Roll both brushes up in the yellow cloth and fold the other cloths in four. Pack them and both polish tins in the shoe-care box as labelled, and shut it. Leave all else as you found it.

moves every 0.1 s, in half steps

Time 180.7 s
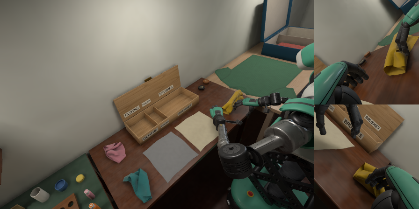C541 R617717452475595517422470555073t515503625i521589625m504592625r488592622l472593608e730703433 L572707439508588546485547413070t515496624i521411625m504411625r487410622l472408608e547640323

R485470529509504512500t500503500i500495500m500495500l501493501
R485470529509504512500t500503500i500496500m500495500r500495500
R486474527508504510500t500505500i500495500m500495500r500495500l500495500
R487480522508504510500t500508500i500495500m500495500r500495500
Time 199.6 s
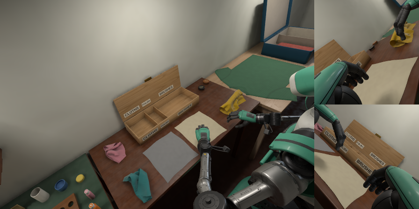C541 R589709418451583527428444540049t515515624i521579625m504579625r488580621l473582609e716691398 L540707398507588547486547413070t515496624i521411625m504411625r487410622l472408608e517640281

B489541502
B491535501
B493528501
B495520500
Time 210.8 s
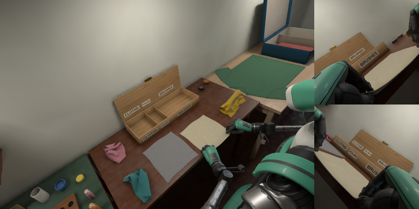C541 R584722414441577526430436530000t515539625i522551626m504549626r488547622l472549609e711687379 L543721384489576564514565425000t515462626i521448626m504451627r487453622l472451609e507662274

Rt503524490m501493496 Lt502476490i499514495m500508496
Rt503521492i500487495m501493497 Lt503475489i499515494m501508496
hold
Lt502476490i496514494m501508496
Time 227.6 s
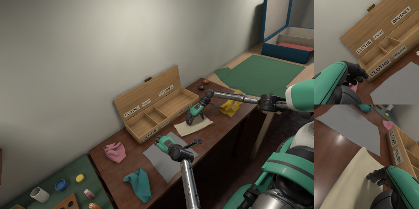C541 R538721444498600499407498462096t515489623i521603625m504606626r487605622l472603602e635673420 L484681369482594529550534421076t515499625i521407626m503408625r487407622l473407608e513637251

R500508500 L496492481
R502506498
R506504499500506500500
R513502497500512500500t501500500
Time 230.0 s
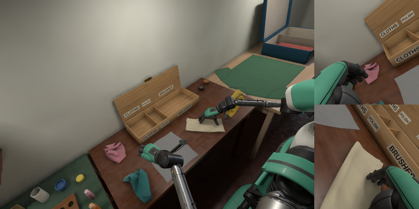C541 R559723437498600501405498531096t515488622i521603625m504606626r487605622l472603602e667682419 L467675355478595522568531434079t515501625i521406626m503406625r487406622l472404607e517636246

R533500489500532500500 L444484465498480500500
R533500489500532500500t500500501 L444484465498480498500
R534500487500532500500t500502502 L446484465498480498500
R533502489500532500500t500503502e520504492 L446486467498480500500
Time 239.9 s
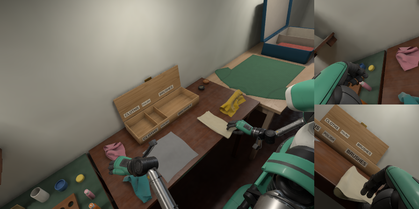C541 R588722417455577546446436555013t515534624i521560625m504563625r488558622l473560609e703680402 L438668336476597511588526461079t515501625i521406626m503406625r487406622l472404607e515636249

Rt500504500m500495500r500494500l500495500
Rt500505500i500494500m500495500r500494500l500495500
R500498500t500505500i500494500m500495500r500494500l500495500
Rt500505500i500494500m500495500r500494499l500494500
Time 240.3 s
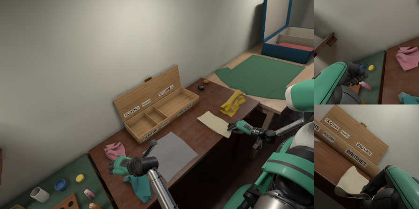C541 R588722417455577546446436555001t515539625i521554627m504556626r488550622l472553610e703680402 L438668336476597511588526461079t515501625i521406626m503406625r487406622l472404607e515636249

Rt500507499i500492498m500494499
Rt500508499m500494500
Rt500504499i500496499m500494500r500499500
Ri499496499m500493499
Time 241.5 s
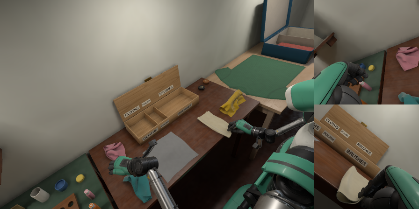C541 R587721418456578545446437556000t514540626i524551626m505553627r487547622l472549609e703680403 L438668336476597511588526461079t515501625i521406626m503406625r487406622l472404607e515636249

R486470517487500487500
R483466521483502484500
R481460522482502481500
R478462524480502481500
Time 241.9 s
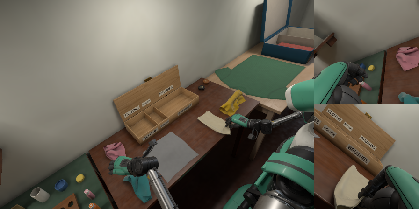C541 R584714422467587536440451563000t514541626i524551626m505553627r487547622l472549609e700679407 L438668336476597511588526461079t515501625i521406626m503406625r487406622l472404607e515636249

R478462526478502481500
R477464528478502481500e457492535
R477462530478502481500
R474462533476502478500
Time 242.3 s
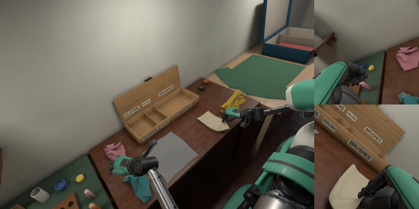C541 R580707427480595522435470570000t514541626i524551626m505553627r487547622l472549609e691677414 L438667336476597511588526461079t515501625i521406626m503406625r487406622l472404607e515636249

R474464533474502478500
R474464533476502478500
R474466531478502481500
R477468528479502483500
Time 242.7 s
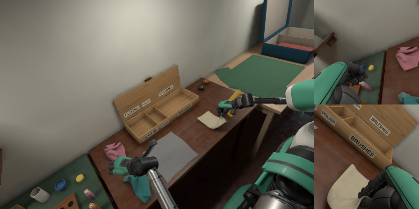C541 R575700433495600506433492574000t514541626i524551626m505553627r487547622l472549609e678677420 L438668336476597511588526461079t515501625i521406626m503406625r487406622l472404607e515636249

R482474525481502485500
R485480519487502487500
R491488510494500492500
hold
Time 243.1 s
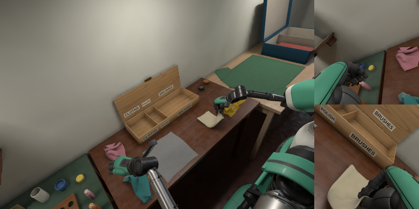C541 R573697436503600498434503575000t514541626i524551626m505553627r487547622l472549609e669675423 L438668336476597511588526461079t515501625i521406626m503406625r487406622l472404607e515636249

hold
hold
hold
hold
R494506507495504497500
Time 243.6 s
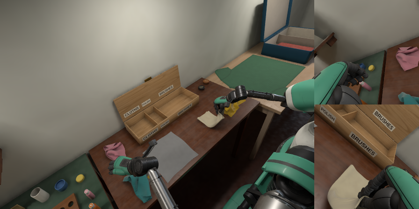C541 R573697436502600498434503575000t514541626i524551626m505553627r487547622l472549609e669675423 L438668336476597511588526461079t515501625i521406626m503406625r487406622l472404607e515636249

R489512514490506491500
R483518521486506489500
R480524526483508486500
R477528530481510485500
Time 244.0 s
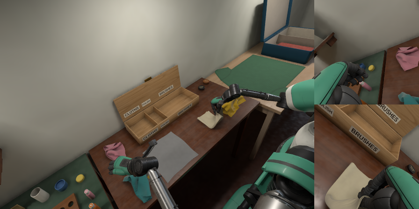C541 R570701440510599488438515577000t514541626i524551626m505553627r487547622l472549609e662676424 L438668336476597511588526461079t515501625i521406626m503406625r487406622l472404607e515636249

R475528529479510485500
R477528530481510485500
R477526528481510485500
R480526526484508488500
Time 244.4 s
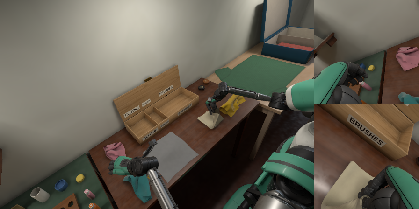C541 R565706445519594473446533578000t514541626i524551626m505553627r487547622l472549609e651674424 L438668336476597511588526461079t515501625i521406626m503406625r487406622l472404607e515636249

R482526525484508490500
R482528527486508491500
R482526527486510491500
R482526525486508491500
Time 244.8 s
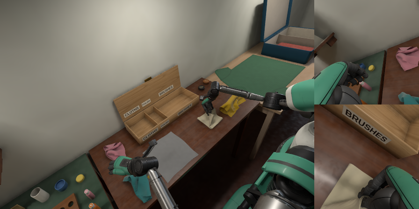C541 R562711449523590463452544576000t514541626i524551626m505553627r487547622l472549609e641672423 L438668336476597511588526461079t515501625i521406626m503406625r487406622l472404607e515636249

R483522523487508493500
R485518519489506495500
R491514514493506496500
R496508507
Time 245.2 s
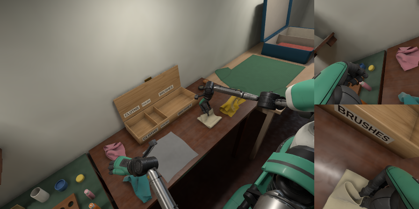C541 R559716454526584453459554574000t514541626i524551626m505553627r487547622l472549609e633668421 L438668336476597511588526461079t515501625i521406626m503406625r487406622l472404607e515636249

hold
R500500500500500500500
hold
hold
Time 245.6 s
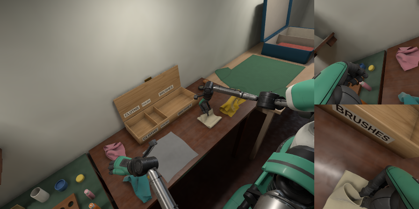C541 R559716454526584452460554574000t514541626i524551626m505553627r487547622l472549609e632668421 L438668336476597511588526461079t515501625i521406626m503406625r487406622l472404607e515636249

L502500500
R497502503500498500500 L511502505500502500500
R494506507500496500500 L520506511500506502500
R490510510500494500500 L526508514502508502500
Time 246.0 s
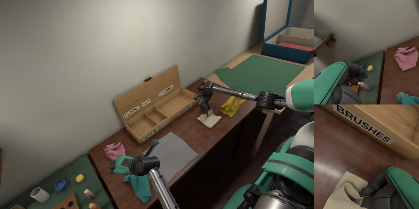C541 R558717455527584453459554573000t514541626i524551626m505553627r487547622l472549609e631668421 L440668338476596511588526460079t515501625i521406626m503406625r487406622l472404607e515636249

R487512511500492500500 L529510517502508502500m501499500r500499500
R487512513500492500500 L531510517502508502500
R489508514502494500500t504526490 L535512518502510502500m500499500
R491504512503496503500t503519493i497490496m500495497r500503500l500502500 L537514519502512502500
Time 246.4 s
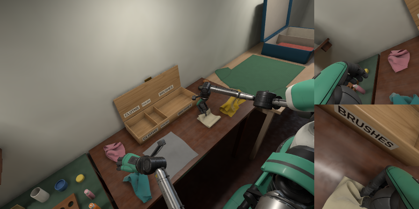C541 R556719457529584454456555571000t514541626i524551626m505553627r487547622l472549609e626665420 L445670341475596513585528455080t515501625i521406626m504406625r487405622l472404607e516636247

R494500509505498503500t502509497i497495498m500497498r500504500l500503500 L538514521502512500500
R496496509509498506500t501497499i498505500m499504499r500510501l500509500 L540514521502512500500
R496496507513498507500t502501499i498501500m500499499r500504500l500504500 L542514524502512502500t500501500i500499500
R496498507515498507500t503497498i498505498m500505499r500507500l500505500 L546514525502512502500
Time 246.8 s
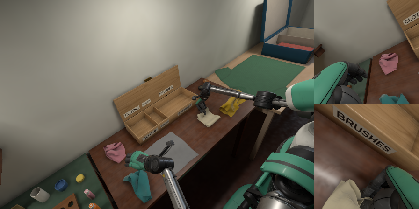C541 R554719459527587459452549573000t513538625i521551626m504554626r487554622l472556609e627666420 L454673346475595517580530448080t515501625i521406626m504405625r487405622l472404607e517636246

R494498507514498509500t503501498i499506499m500500499r500500499l500501500 L546514525502512502500
R494498509512498509500t503495498i499510497m500506500r500506500l500506500 L548516525503514503500
R492498508512498509500t501497500i500509500m500502501r500502500l500504500 L548518525503514503500
R492500508512498509500t500492501i501508501m500507501r500508500l500508500 L549518528502514502500
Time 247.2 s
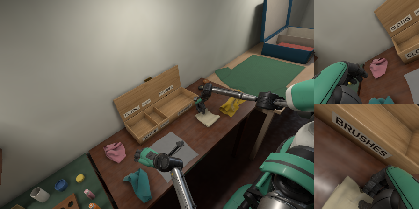C541 R553719461522592468449539577009t516535623i520560624m504558625r487558621l472560609e631668421 L463677351474594521574533441081t515502624i521405626m504405625r487405622l472404607e518636245

R491498510514498509500m500505500 L549518528502514502500
R491500510512496509500m500505500r500506500l500505500 L551518528503516503500
R491500510512496509500t500498500l500503500 L551518528503516503500i500499500m500499500r500499500l500499500
R491498510514496509500t500498500i500501500m500502500r500502500l500502500e519504506 L551518528503516503500
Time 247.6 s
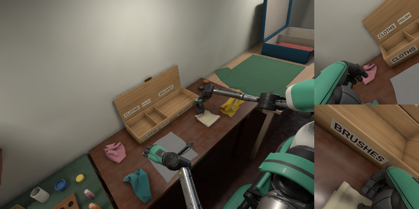C541 R551719464516596477445528578019t515530624i521564625m504564626r487565621l472566610e634670421 L473681357475594525567535434081t515502624i521405626m504405625r487405622l472404607e517636246

R494496509514496509500t500497500i500502500m500503500r500502500l500502500 L553518530503516503500
R494488507512494509500i500503500r500502500l500503500 L554520531503516503500
R495478505512494511500t500497500m500503500r500502500 L553518530503514503500
R493466505514492511500t500496500i500503500m500503500r500503500l500504500 L553518529504516501500
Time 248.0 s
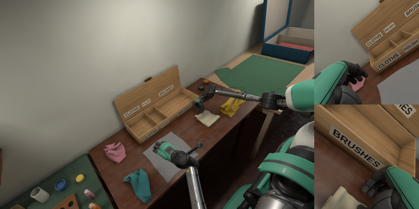C541 R549717466510599487440517578024t515527624i521567625m504567626r487567621l472569609e638671422 L484684364475592529558538428082t515502624i521404626m504405625r487404622l472405607e516637248

R495458503514492509500t500497500l500502500 L553518529504516501500
R498456502512492509500t500496500i500504500m500504500r500505500l500504500 L553520529504516501500
R498464500512492511500r500503500 L553518529503516503500t500501500l500498499
R503476495512490511500t500495500i500505500m500505500r500505500l500505500 L553518530503516503500
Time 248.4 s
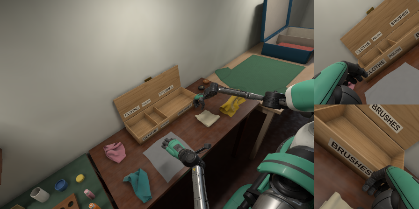C541 R548710467505600495436506576031t515524624i521570625m504570626r487571621l472573610e642671424 L494688369478592534551540424082t515502624i521404626m504405625r487404622l472405607e513638251

R507484487512488511500t500498500i500502500m500502500r500502500l500502500 L551518530503514503500
R515490479513488513500t500494500i500506500m500505500r500505500l500506500 L551518528504514501500
R521492470513488513500t500497500i500502500m500502500r500502500l501502500 L551518528504516501500m500499500r500499500
R529492462513486513500t500493500i500507500m500507500r500506500l501507500 L549516528504516501500
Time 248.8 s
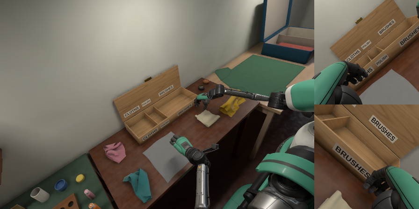C541 R550707463495600506429492570042t515518624i521576625m504575626r487576621l472579610e652674424 L505692376481590539541543419083t515503624i521404626m504404625r487404622l473405607e510640256

R533492456513484515500t500498500i500502500m500502500r500502500l500501500 L548518525504514501500
R538494451513484515500t500493500i500507500m500507499r500507500l500506500 L548516525504512501500e485508529
R541494446511484515500t500498500i500501500m500501499r500502500l500501499 L546516525504512501500i500499500
R544494442511484515500t500493500i500506500m500507500r500507500l500507499 L543514526503514503500
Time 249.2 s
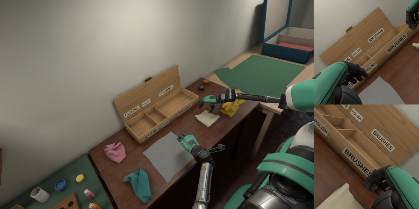C541 R557705454483597514423478560053t515513624i521581625m504581625r487582622l472583610e668677422 L515695382484589543532546417084t515503624i521404626m504404625r487403622l473405607e507642262

R546498441511484515500t500498500i500502500m500502500r500502500l500502500e585496487 L542518522504514501500
R546498441509484514500t500493500i500507500m500507500r500507500l500507500 L540514521504512501500
R547498439509484514500t500498500i500502500m500501500r500501500l500501500 L538512521502510500500
R546496441509486514500t500493500i500506500m500506500r500506500l500505499 L536510523502510500500
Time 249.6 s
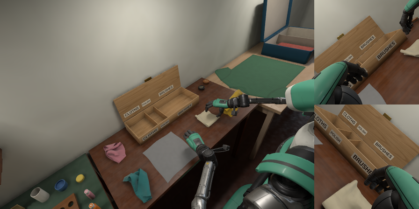C541 R566704442470594519420465549064t515508624i521586625m504586625r487587622l472589609e685676419 L523699387487588546525548416084t515503624i521403626m504404625r487403622l473405607e505646268

R544498442507486514500t500498500i500502500m500502500r500502500l500501500 L534512520504510501500
R541498448507486514500t500493500i500507500m500507500r500507500l500506498 L533512518504510501500e494508527
R537498453505486513500t500498500i500502500m500502500r500502500l500501500 L529512515502510500500l500497499
R532498458506488512500t500493500i500507500m500507500r500507500l500505498 L525508516502508500500
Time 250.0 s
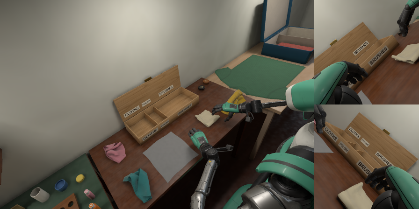C541 R574703431459589520420454539074t515502624i521592625m504591625r487592622l472593608e699671414 L530701391489587548518549415084t515503624i521403626m504404625r487403622l473405607e504648273

R526500465504490509500l500505498 L524508514502506500500
R515500479t500495500m500505500 L515504507
L505500503500502500500
R500498500500500500500 L500500500
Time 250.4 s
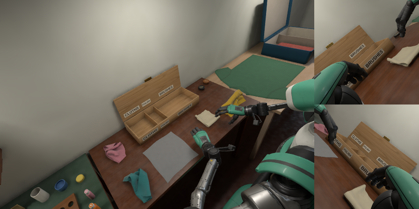C541 R578703426454587520421450535084t515497624i522596625m504596625r487597622l472597606e704668411 L533702393490587549516550415084t515503624i521403626m504404625r487403622l472402606e503649276

hold
hold
B500505500
B500515500
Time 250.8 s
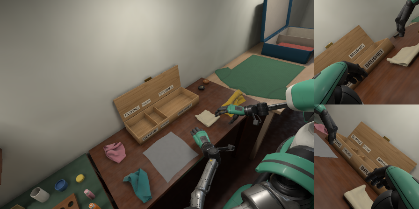C541 R578703426454587520421450535085t515497624i522596625m504597625r487597622l472598606e704668411 L533702393491587549515550415084t515503624i521403626m504404625r487403622l472402606e503649275

R498500498 B500528500
B500539500
B500548500
B500554500
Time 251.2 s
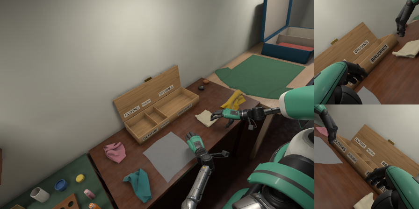C541 R566703417454587520421450535085t515497624i522596625m504597625r487597622l472598606e692668402 L522702384491587549516550415084t515503624i521403626m504404625r487403622l472402606e492649267

B501558500
B501559500
B500559500
B500556500
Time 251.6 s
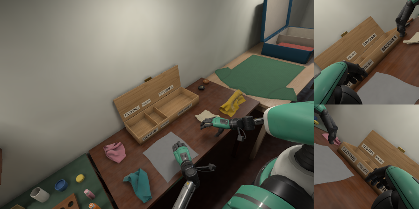C541 R547703402455587520420450535085t515497624i522596625m504597625r487597622l472598606e673668388 L503703369491587549516550415084t515503624i521403626m504404625r487403622l472402606e473649252

B500550500
B500542500
L503500503500500500500 B500532500
L505498503 B500521500
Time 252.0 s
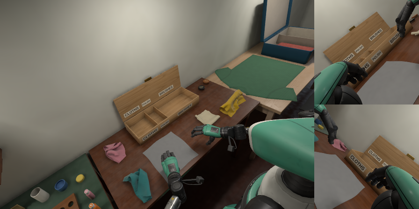C541 R532703391455587520420450535085t515497624i522596625m504597625r487597622l472598606e659668376 L488703357491587549516550415084t515503624i521403626m504404625r487403622l472402606e459649241

B500510500
hold
hold
hold
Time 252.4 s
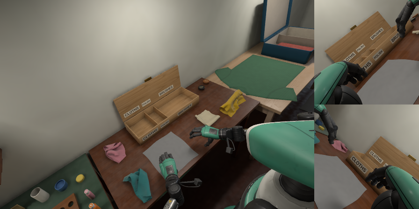C541 R531703390454587520421450535085t515497624i522596625m504597625r487597622l472598606e657668375 L487702356491587549516550415084t515503624i521403626m504404625r487403622l472402606e457649239

hold
hold
R498508491502500502500i499501500m500501500r500501500l500501500 L499508494502500500500t500501500i500499500m500499500r500499500l500499500
R499516485t500498500i499502500m500502500r500502500l500502499 L500516490504500501500t500503500i500498500m500497500r500497500l500498499
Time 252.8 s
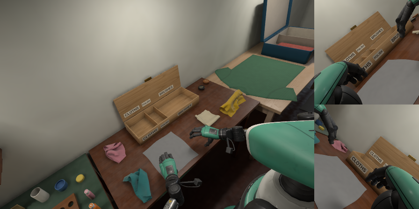C541 R531703389454586520421450534085t515497624i521597625m504597625r487597622l472598606e657668374 L487703356491586550516550415084t515503624i521403626m504404625r487403622l472402606e457650239

R498524481501500504500i500502500 L502526484506500501500
R495528476503500505500t500498500i500502500m500502500r500503500 L500528482506500501500t500503500i499498500m500497500r500497500
R494534472503500507500i500502500m500502500l500502499 L501532478506500499500i499498500l500498499
R495536470503500507500t501498500i500503500m500503500r500503500l500502499 L499534477508500500500t500502500i500497500m500497500r500497500l499497499
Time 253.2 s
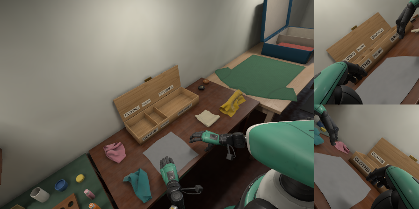C541 R530708385452585521422447534090t514494624i521599625m504599625r487600622l472599605e657675370 L487708353490585553515553417091t515506624i521400625m504400625r487400622l473401605e458652236

R495536470503500507500i500502500l500502499 L499538475508500502500t500502500
R493538470505500507500t500498500i500502500m500502500r500502500l500502499 L501538476508500502500t500502500i500498500m500497500r500497500l500497499
R495538470505500507500t500498500 L501538478508500502500t501502500l500498499
R494538472503500507500i500501500m500502500r500502500l500502499 L501538480508500502500t501502499i500498499m500497500r500497500l500498499
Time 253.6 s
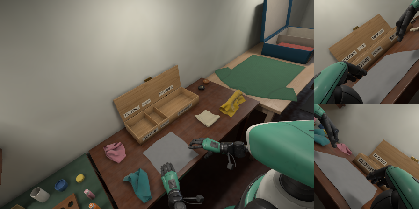C541 R528717378447581524425442532096t515492624i521603625m504602625r487602622l472601604e657684361 L487716348489581558515559420096t515509624i521398625m504397625r487396622l472398604e460655232

R495536476503500507500t500499500 L500536482506500501500
R496534481503500507500t500499500 L502534484506500499500t500502499
R497532485 L501530488506500499500
R498528489501500504500 L500528492
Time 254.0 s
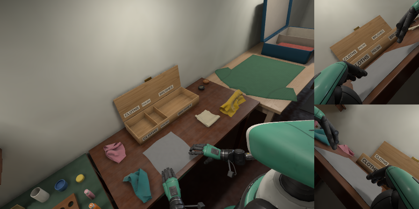C541 R528724374443579525428438531096t515491624i521603625m504603625r487604622l472603603e656690351 L487723345489578561514562423096t515511623i521400626m504395625r487394622l472397603e461658232

R497522497e495514478 L498524500502500500500
R497522503502500502500 L497520503502500500500
R494518509 L494518507502500500500e498508516
R491516510500500502500 L491518510502500500500
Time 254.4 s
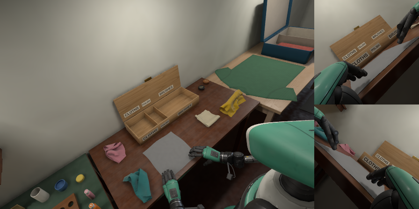C541 R527728374442577525429437531096t515490624i521603625m504603625r487604622l472603603e655693347 L486728345489577563514564424096t515511623i521400626m504395625r487394622l472397603e461661233

R492514508 L491514510
R494516507 L496516507
R497514503 L497512503
R500512502502500500500 L500512502
